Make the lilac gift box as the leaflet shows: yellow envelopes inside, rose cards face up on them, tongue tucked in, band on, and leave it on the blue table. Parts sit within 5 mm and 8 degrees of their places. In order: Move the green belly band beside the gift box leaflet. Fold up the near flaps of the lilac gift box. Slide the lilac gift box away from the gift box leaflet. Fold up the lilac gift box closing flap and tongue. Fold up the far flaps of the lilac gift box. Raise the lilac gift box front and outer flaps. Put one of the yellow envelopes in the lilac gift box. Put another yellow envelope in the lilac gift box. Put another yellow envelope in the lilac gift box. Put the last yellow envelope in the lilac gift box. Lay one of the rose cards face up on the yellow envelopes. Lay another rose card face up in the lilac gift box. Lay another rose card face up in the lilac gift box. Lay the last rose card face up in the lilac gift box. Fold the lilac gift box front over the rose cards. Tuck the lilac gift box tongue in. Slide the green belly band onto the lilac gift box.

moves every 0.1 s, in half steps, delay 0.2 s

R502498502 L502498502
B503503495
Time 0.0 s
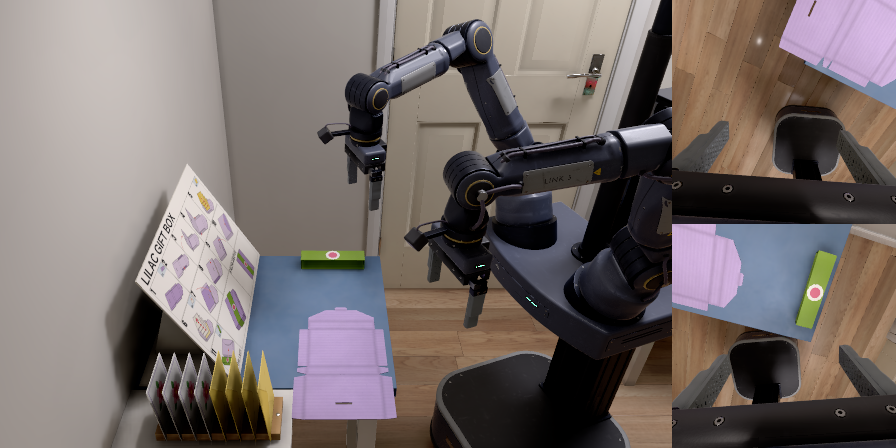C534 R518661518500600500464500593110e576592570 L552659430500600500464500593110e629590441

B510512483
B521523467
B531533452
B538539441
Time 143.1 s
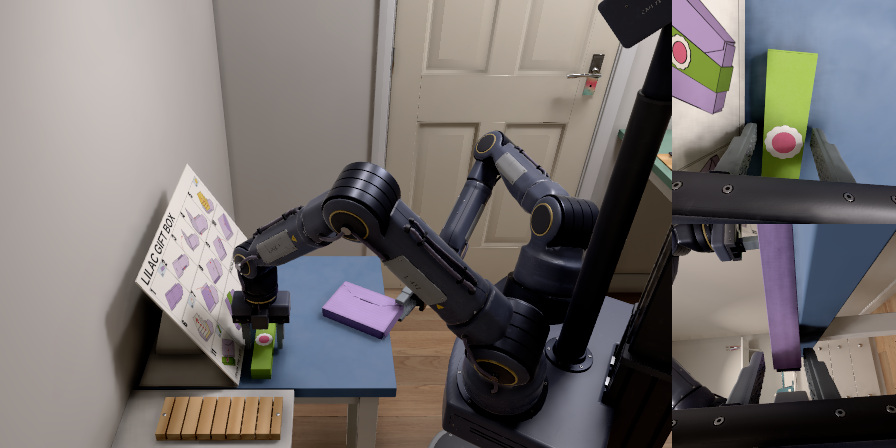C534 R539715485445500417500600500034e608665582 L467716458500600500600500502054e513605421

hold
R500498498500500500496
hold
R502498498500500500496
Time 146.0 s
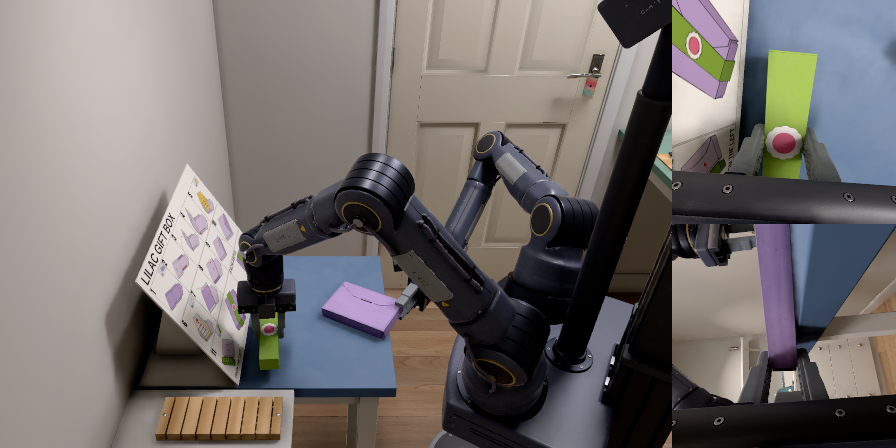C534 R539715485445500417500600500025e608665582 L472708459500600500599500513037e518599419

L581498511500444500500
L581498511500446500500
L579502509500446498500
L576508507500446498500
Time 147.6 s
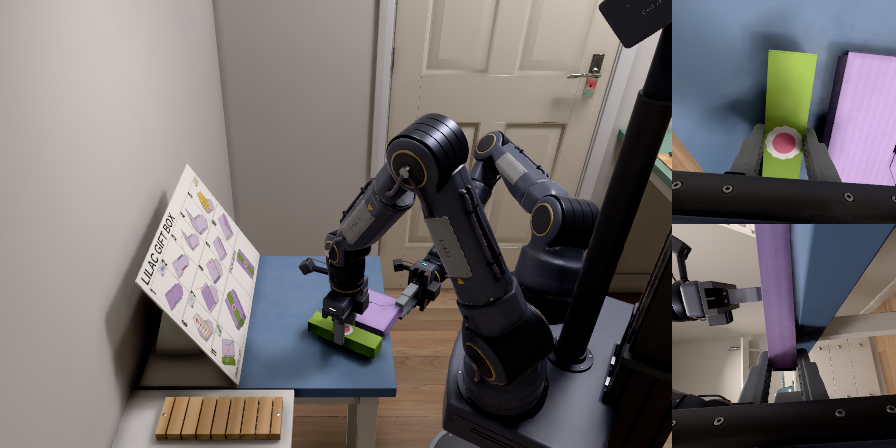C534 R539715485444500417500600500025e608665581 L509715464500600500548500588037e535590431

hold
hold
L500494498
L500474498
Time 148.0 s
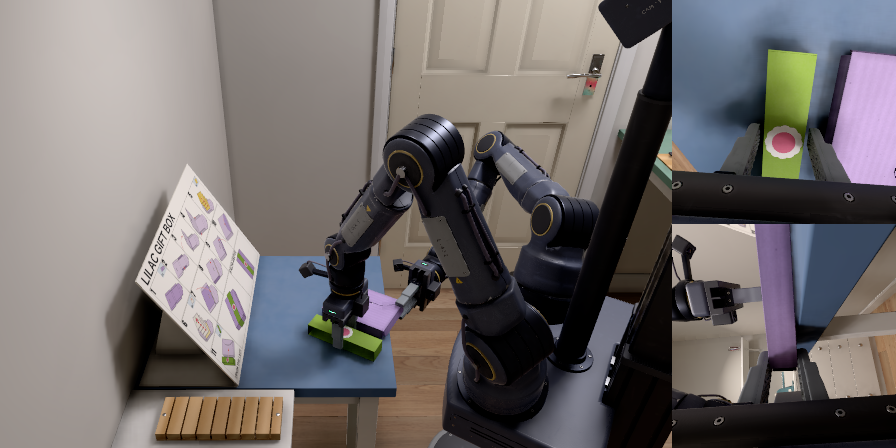C534 R539715485444500417500600500025e608665581 L509716465500600500548500588048e534591431

L502454500500506500500
L507454507500542500500
L511468516500584500500
R500500500 L512478522500608500500
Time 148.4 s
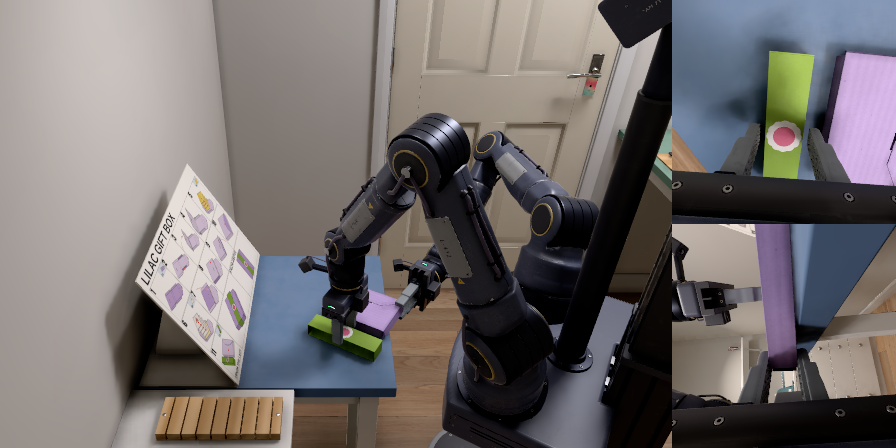C534 R539715485445500417500600500025e608665581 L509711465500600500549500587048e537589428

L514480522500612500500
L514478522500612500500
L514478522500612500500
L514480522500610500500
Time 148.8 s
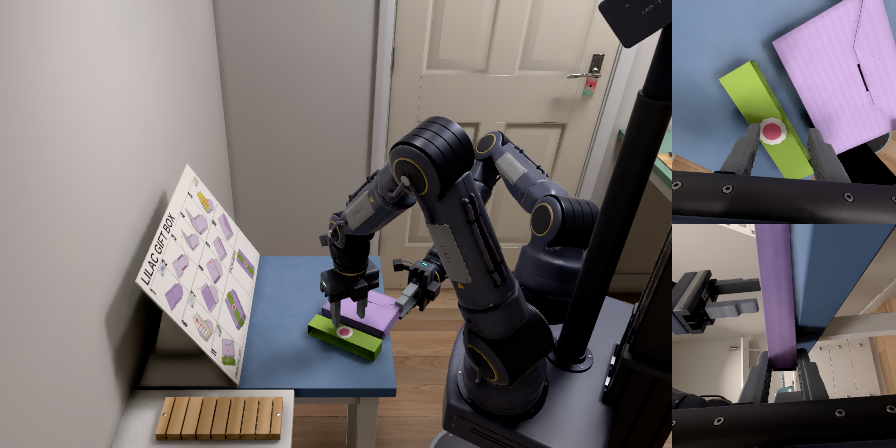C534 R539715485445500417500600500025e608665581 L511706469500600500593500538048e536588423

L514482520500602500500
L510486510500568500500
L505494503
hold
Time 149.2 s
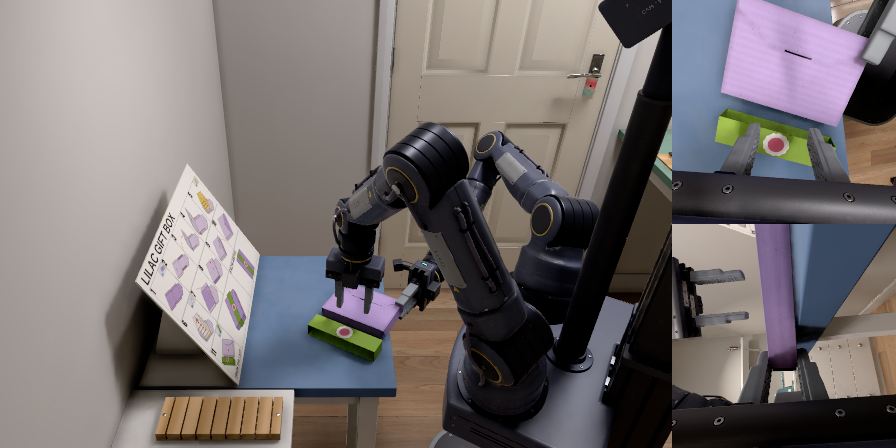C534 R539715485444500417500600500025e608665581 L514702473500600500593500463048e533589420

hold
R502496498 L482508467502500500540
R502494498 L464518433502500500540
R503496495 L457524416500498500540
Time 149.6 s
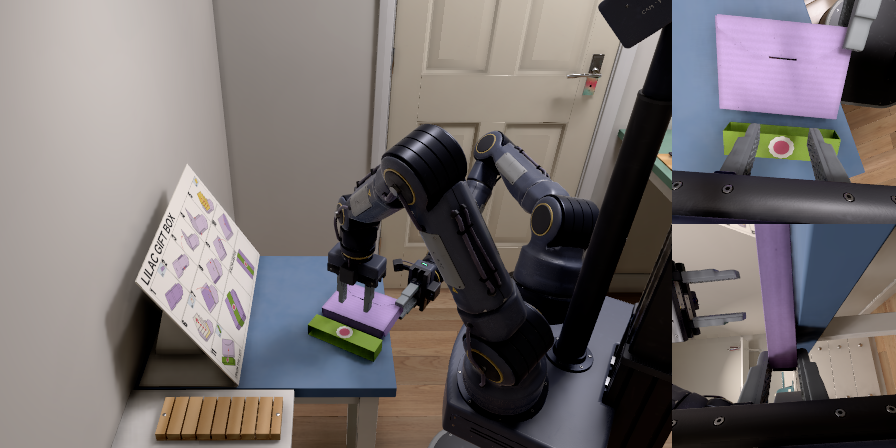C534 R539715485444500417500600500025e608665581 L514701474500600500588500452048e533590419

R505498495500500502500 L461526427500498500540
R507500495 L476532451500500500534
R509500494502500502500 L487538474
L499542492
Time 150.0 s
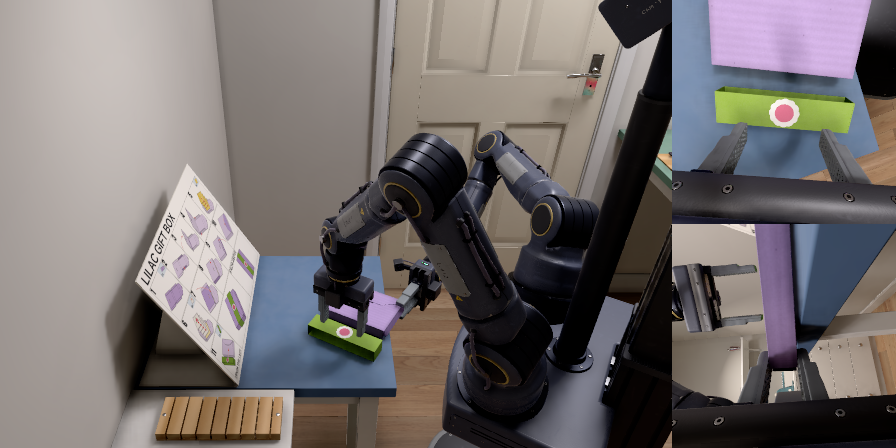C534 R539715485444500417500600500025e608665582 L506706460500600500588500452080e531590412

R504498499500500502500 L500542498
L502526500
L502510498
hold
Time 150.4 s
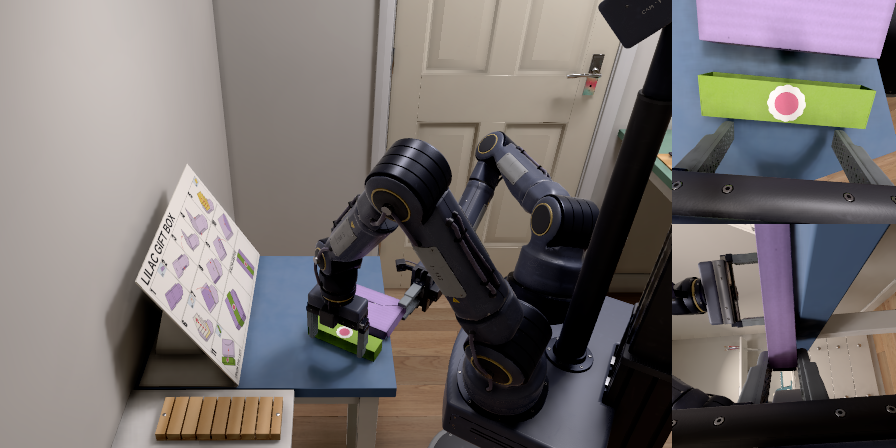C534 R540715484444500417499600501025e609665582 L505714457500600500588500452100e527593415

hold
R500498498 L506498511
L514498524
L519500531
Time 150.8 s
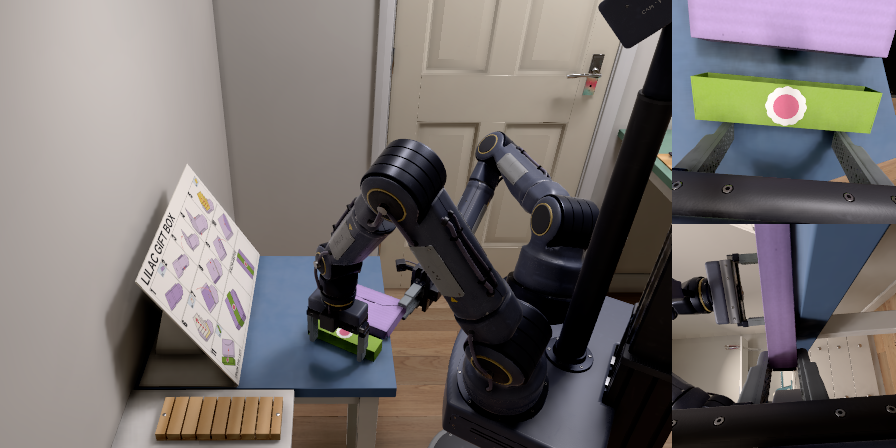C534 R540715484444500417499600501025e609666582 L505716457500600500588500452100e526593416

L519500529
L514498522
L511498518
L511498514
